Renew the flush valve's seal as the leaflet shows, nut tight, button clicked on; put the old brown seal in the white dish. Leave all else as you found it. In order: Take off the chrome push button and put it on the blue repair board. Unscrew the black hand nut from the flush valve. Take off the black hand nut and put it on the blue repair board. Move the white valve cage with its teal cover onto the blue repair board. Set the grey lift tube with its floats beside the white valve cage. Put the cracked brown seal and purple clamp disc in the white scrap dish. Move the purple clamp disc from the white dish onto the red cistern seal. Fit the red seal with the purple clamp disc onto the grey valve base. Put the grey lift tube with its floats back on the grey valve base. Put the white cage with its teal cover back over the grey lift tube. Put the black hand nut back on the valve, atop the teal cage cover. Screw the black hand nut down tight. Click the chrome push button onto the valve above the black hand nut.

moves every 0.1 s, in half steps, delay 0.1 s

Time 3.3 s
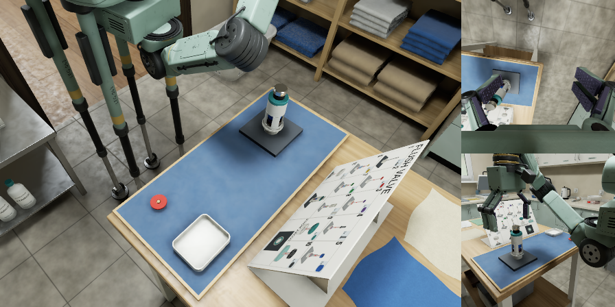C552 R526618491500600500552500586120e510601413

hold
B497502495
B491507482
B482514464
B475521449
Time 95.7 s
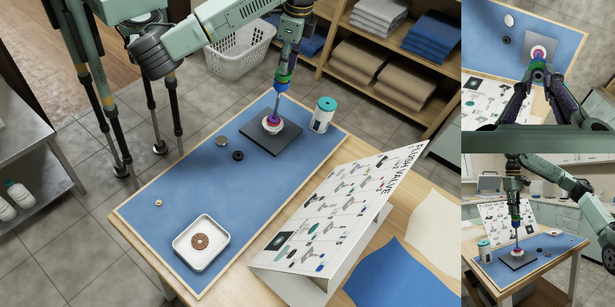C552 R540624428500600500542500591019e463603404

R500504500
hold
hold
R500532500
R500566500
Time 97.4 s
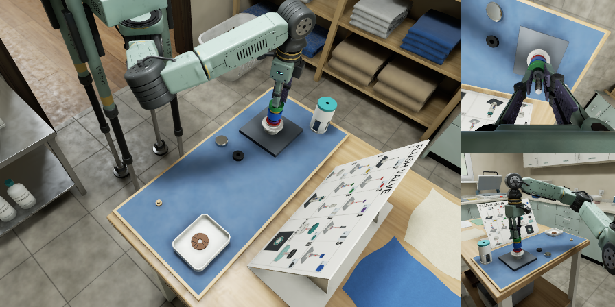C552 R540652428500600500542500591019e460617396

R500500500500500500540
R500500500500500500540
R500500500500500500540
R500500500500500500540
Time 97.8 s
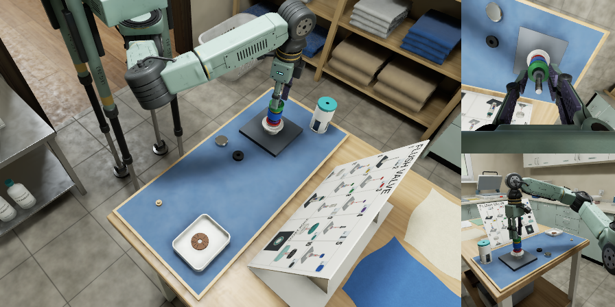C552 R540652428500600500542500591047e460617396

R500500500500500500535
hold
hold
hold
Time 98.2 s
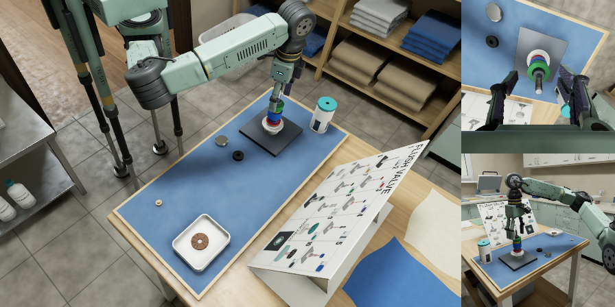C552 R540652428500600500542500591082e460617396

hold
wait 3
R500488500
R500466500
R500448500e501468515
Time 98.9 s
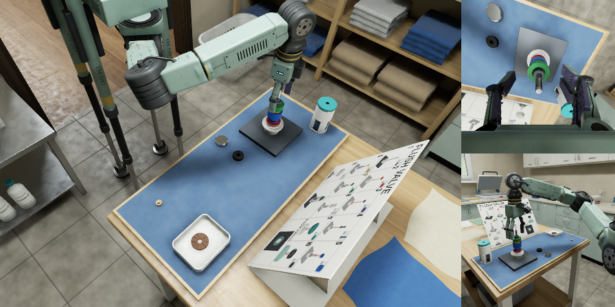C552 R540649428500600500542500591082e460616396

R500436500
R510442502498500498500
R525456507495500493500
R551478512494500487500
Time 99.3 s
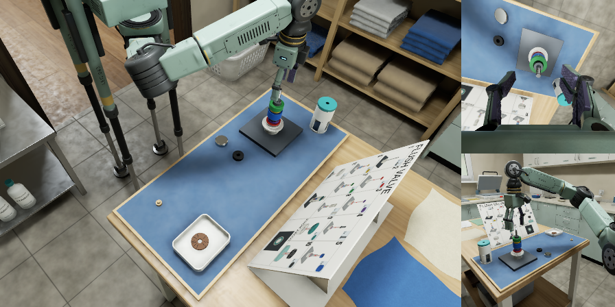C552 R542638428501600500542500591082e462609400

R581498515493500482500
R598516519490500480500
R604526520490500480500
R600532521490500480500
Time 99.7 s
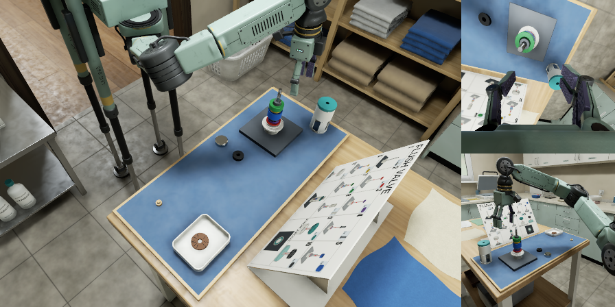C552 R559639432513599494542500591082e473609405

R598540521490500478500
R588548519490500478500
R567554513492500480500
R539544508494500487500
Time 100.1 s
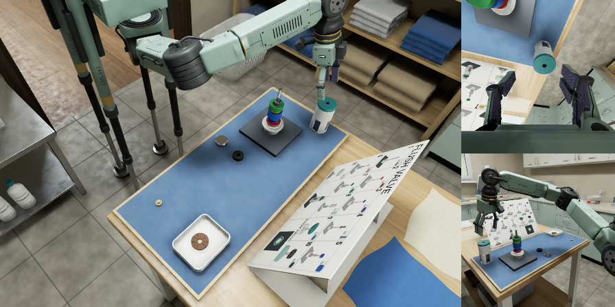C552 R578647436526596488542500591082e482613408

hold
R504506501499500496500
hold
hold
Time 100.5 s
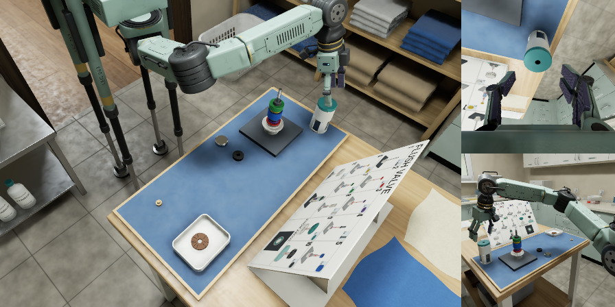C552 R581651436531594486542500591082e482614408

hold
hold
hold
R500534500500500500492
R500566500
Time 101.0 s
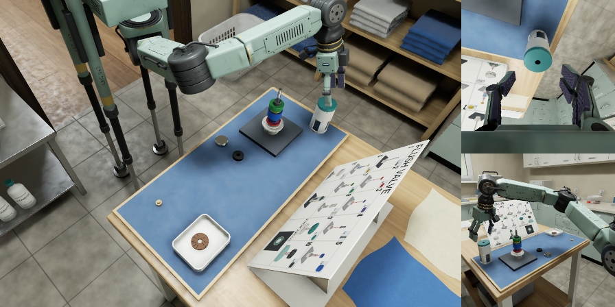C552 R581653436531594486542500591081e482615407

R500582498
R498574500
R498552500
R500528500
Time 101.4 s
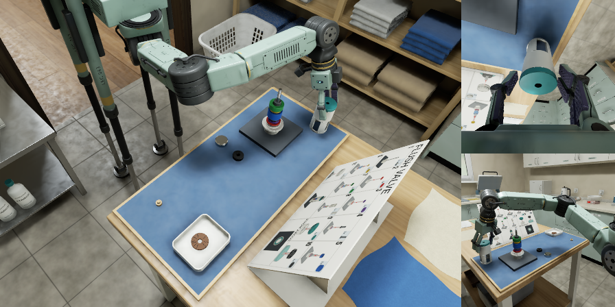C552 R581669436531594486542500591074e482622404

R500510500
hold
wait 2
R500500500500500500460
R500500500500500500460
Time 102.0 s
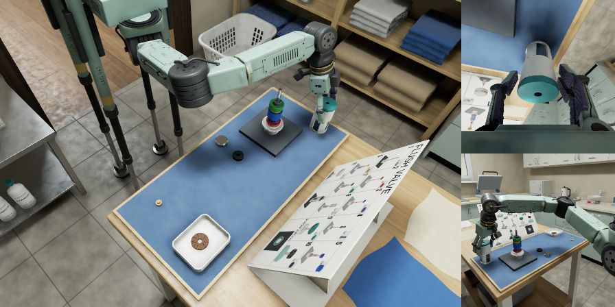C552 R581670436531594486542500591074e482622404

R500500500500500500460
R500500500500500500460
R500500500500500500460
R500500500500500500490
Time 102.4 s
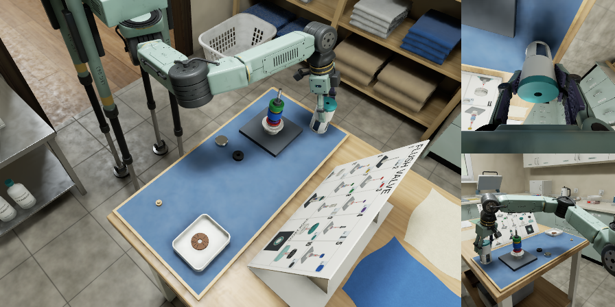C552 R581670436531594485542500591057e482622404

R500500500500500500490
R500500500500500500490
R500496500
R500492500
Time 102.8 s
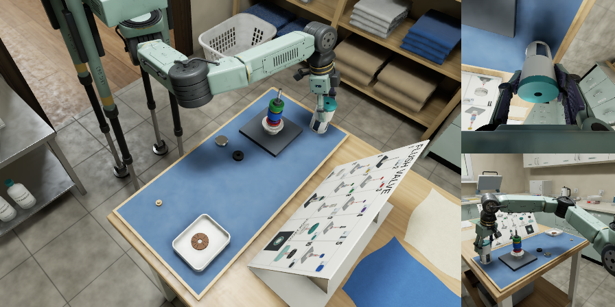C552 R581670436531594486542500591056e482622404

R496472499
R488446498
R474420495
R461408492
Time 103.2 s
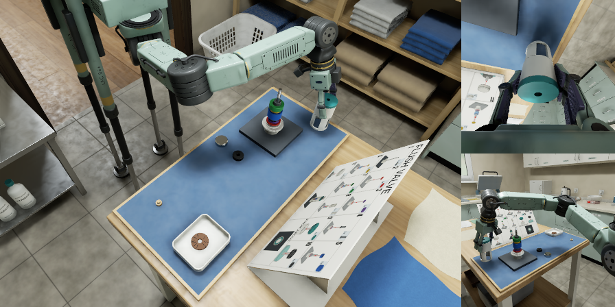C552 R579662436531594486542500591056e480618404

R447404488e469482490
R439408486e468490488
R436412486e461480490
R430412484500500502500
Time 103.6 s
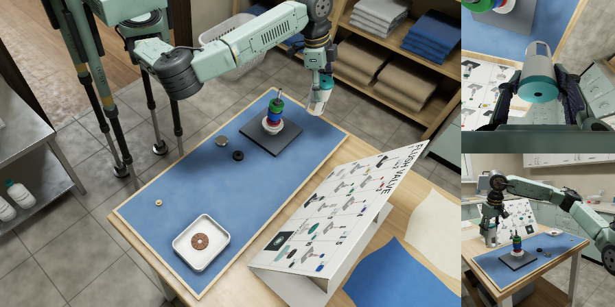C552 R568643433532594486542500591056e471613402

R427416486
R426416484
R424426483
R423438485
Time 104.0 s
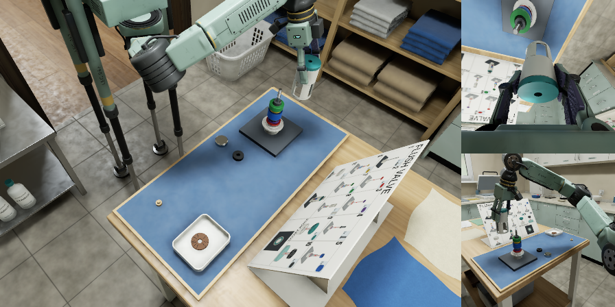C552 R553625430532594486542500591056e460606401

R437466488
R459502490
R479522494
hold
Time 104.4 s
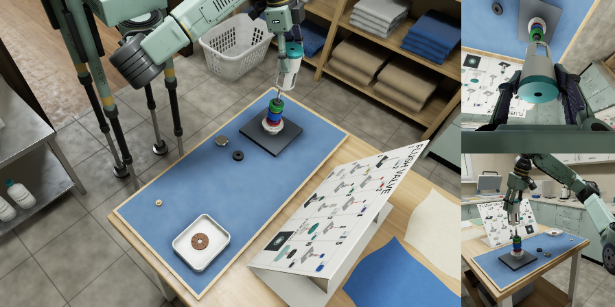C552 R542620428531594485542500591056e452607399

hold
hold
hold
hold
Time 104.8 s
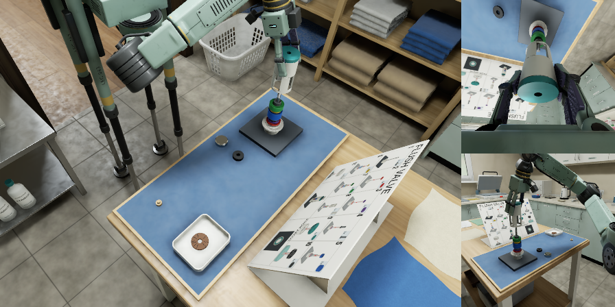C552 R541621428531594486542500591056e452607399

R500500500
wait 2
R500518500
R498534500
R498544500
R498548502
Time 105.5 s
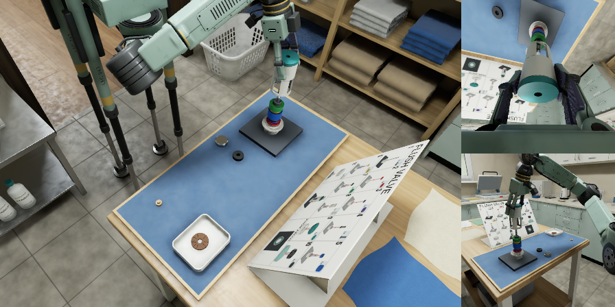C552 R541626428531594485542500591056e451610397

R500558500
R500568500
R500570500
R500562500
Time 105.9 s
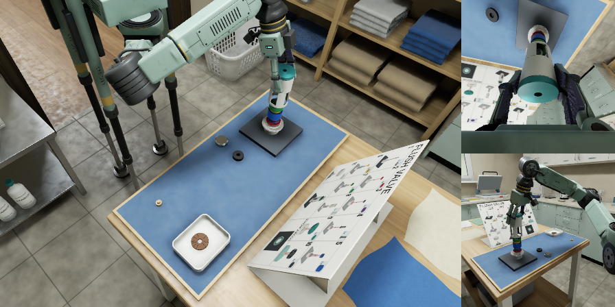C552 R541639428531594485542500591056e450616394

R500544500
R500526500
R498518500
R498522500
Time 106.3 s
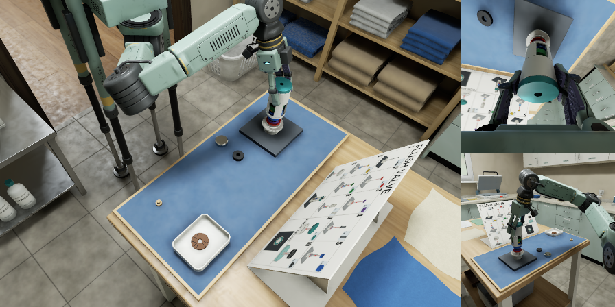C552 R541648428531594486542500591056e449620392

R500540500
R500556500
R500546500
R500524502
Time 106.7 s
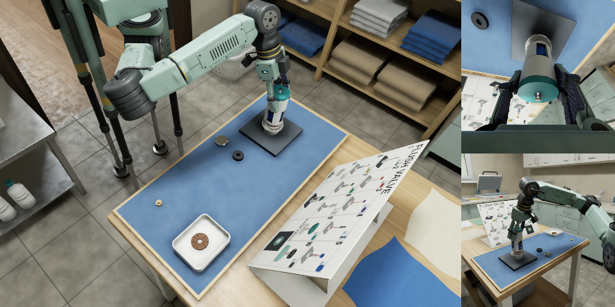C552 R541657428531594485542500591056e448624391

R500508500
hold
hold
R500500500500500500515
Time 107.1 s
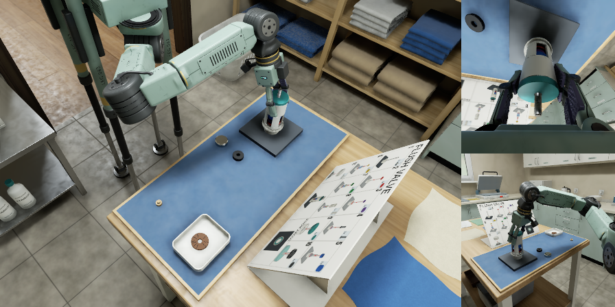C552 R541658428531594486542500591056e448625390

hold
hold
hold
hold
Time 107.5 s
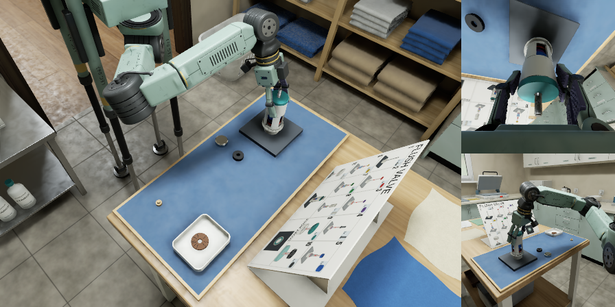C552 R541658428531594486542500591071e448625390

hold
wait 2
R500480500
R500444500
R500412500
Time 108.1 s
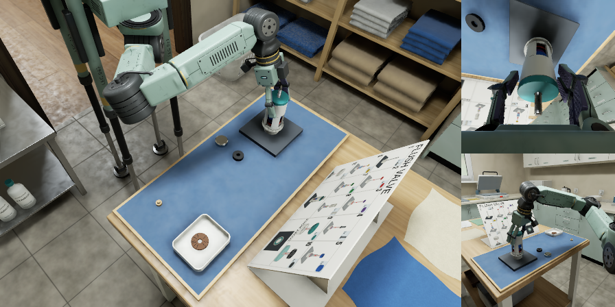C552 R541653428531594486542500591071e448622391

R500396500
R494408497502502502500
R488428488503504507500
R473462472504506509500
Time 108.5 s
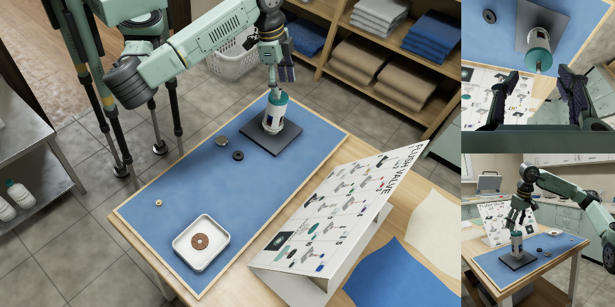C552 R540636427530594486543500590071e449613395

R456498455504508511500
R442528440506510511500
R439546437506510513500e438524486
R438560439508512514500e431518491
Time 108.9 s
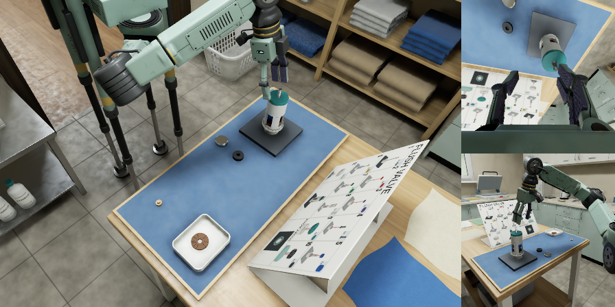C552 R531637417522597488548499588071e440616393

R442568444508512514500e436522492
R449578449510512514500e447528492
R457588457510510514500e453514499
R468594467508510514500e464514499
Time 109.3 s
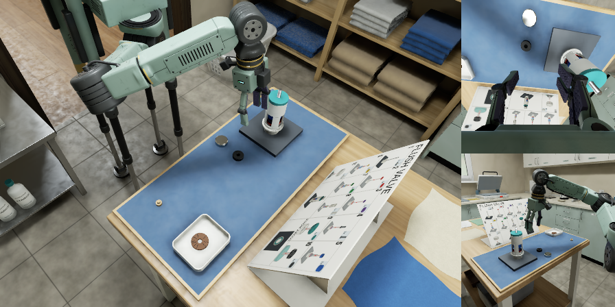C552 R519652406512599493555499584071e427621391

R474598475508512514500e479528494
R483592484508510512500e496540489
R491582492508508510500e500536490
R496560499505506507500
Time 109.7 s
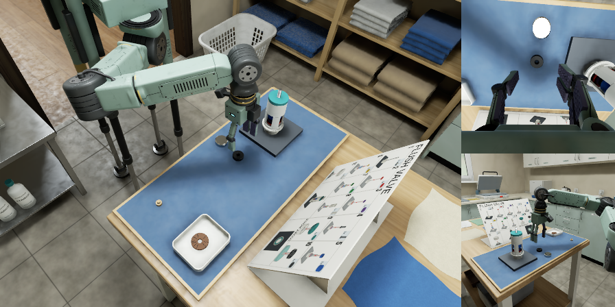C552 R514672401502600498561500579071e425627390

R498528500
hold
hold
hold
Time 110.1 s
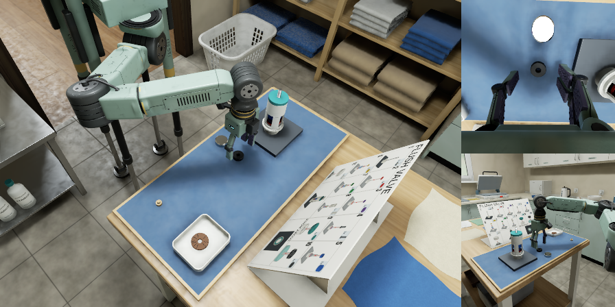C552 R514677401500600500563500578071e425629389

hold
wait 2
R502522500502500500472
R502542498
R502540498
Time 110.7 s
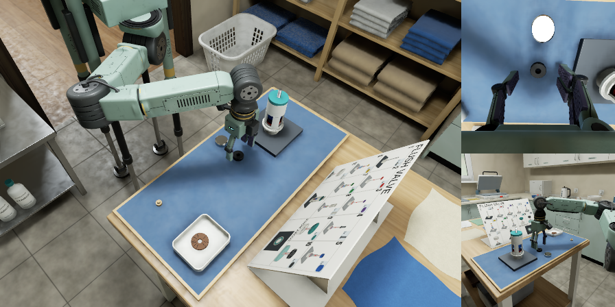C552 R514681401500600500563500578068e425631389

R500522500
R498510502
hold
hold
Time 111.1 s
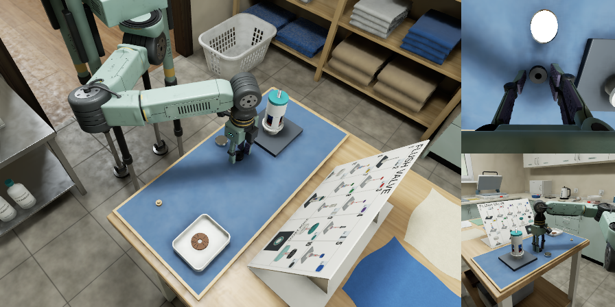C552 R514685401500600500563500578043e425632388

hold
R502498500500500500460
R502500500500500500460
R500500500500500500460
R498500500500500500460
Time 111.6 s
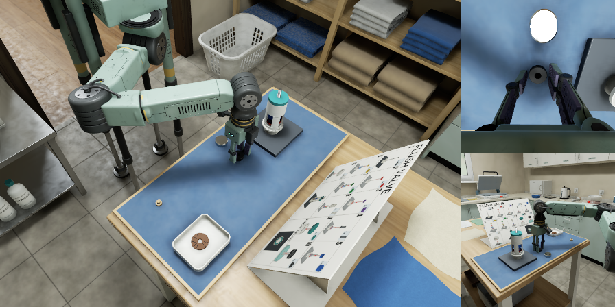C552 R514685401500600500563500578032e425632388

R500500500
hold
hold
hold
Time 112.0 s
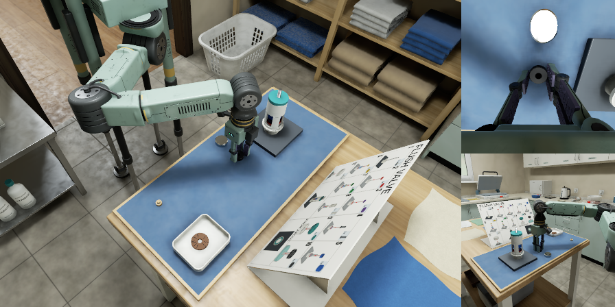C552 R514685401500600501563500578031e425632388

R500496500
R500490500
R500472500498496500500
R502444502498488500500
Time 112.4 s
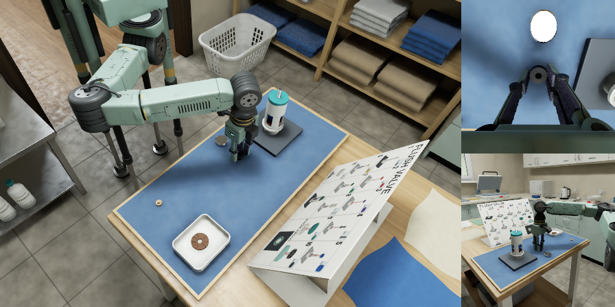C552 R514682401500600500562500579031e425631389

R507418507500480500500
R516402513502474500500
R524394523502470500500
R530396532500470500500
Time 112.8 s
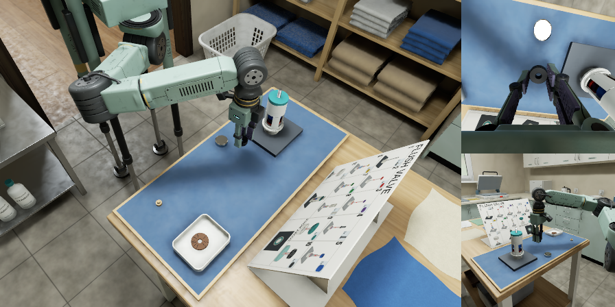C552 R517663404500600501547499588031e430623390

R539402540500470500500
R548408548500470500500
R555416555500470500500
R558424558500470500500
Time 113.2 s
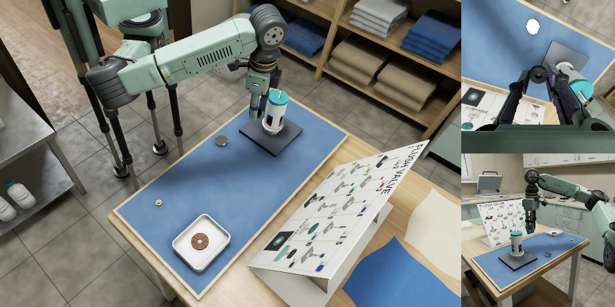C552 R526643413500600501527499596031e444614394

R562434561500472500500
R563450563500474500500e579464534
R553478553498478500500
R532514533498482500500
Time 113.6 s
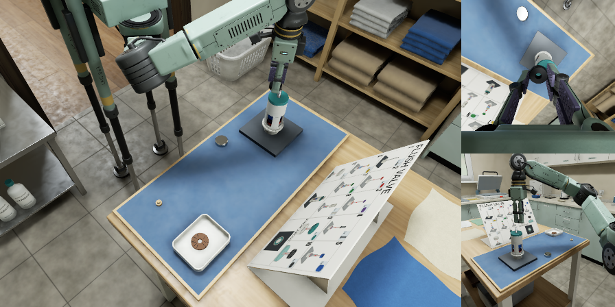C552 R538632426499600500508500600031e460607400

R515528515500488498500
hold
R502504502
R500500500
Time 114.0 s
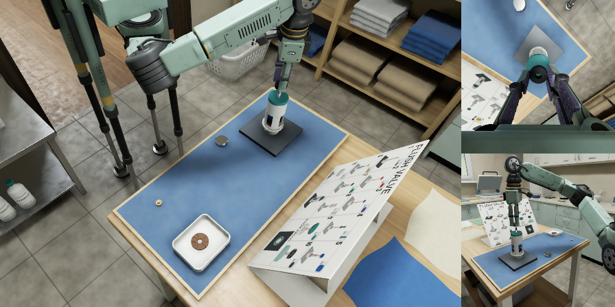C552 R540636428500600500503500600031e461609400

hold
hold
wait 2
R500504500
R502510500
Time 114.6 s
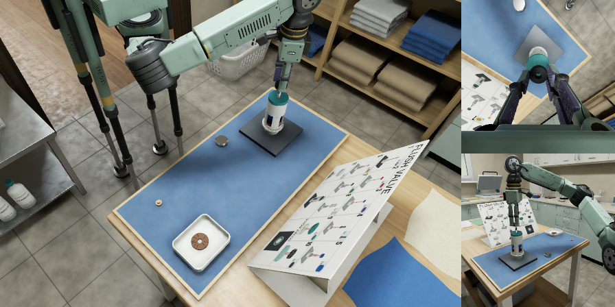C552 R541636428500600500503500600031e461609400

R502518500
R500522500
R500522498
R500520500
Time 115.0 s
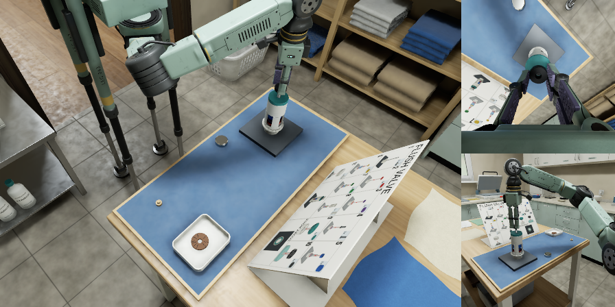C552 R541640428500600500503500600031e461611399

R500520500
R500516500
R500510500
hold
